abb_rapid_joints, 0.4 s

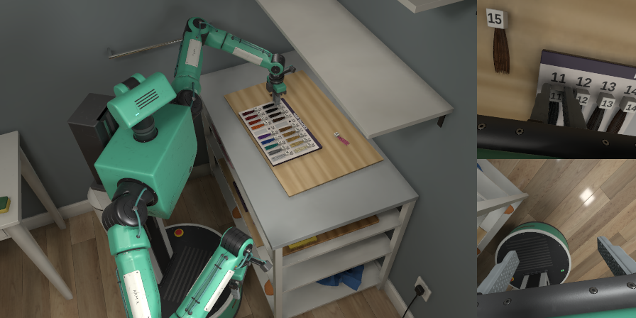R joints 47 51 -42 132 77 -116 67, 425 -253 104, 1 -1 -100, -1 -100 1, 110. L joints 49 109 -74 102 98 -65 33, 319 691 37, -2 -1 -100, 64 -77 0, 17. Torso joints 547. Base. Camera 689 -875 1389, -24 64 -73, 96 28 -7
T_ROB_R: MoveAbsJ [46.5,51.2,-41.6,131.9,76.7,-115.5,66.9], vmax, fine, tool0;
T_ROB_R: g_MoveTo 110.0;
T_ROB_L: MoveAbsJ [48.7,108.8,-74.3,102.3,98.2,-65.1,32.8], vmax, fine, tool0;
T_ROB_L: g_MoveTo 17.3;
Set_torso [547.5];
Set_base [0.0,0.0,0.0];

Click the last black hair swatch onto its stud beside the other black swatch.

T_ROB_R: MoveAbsJ [46.8,50.9,-41.8,131.7,76.6,-115.8,67.0], vmax, fine, tool0;
T_ROB_L: MoveAbsJ [48.0,107.4,-75.6,101.3,97.7,-63.3,32.9], vmax, fine, tool0;
T_ROB_L: g_MoveTo 0.3;
Set_base [0.0,0.1,0.0];
